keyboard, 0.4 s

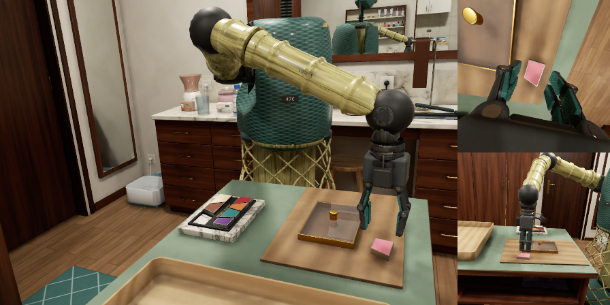R 298 386 714, 0 100 0, 86 0 -51, 56. Base. Camera 464, -2 29 96, 100 7 0

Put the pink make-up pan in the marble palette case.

> d4 f5 s3
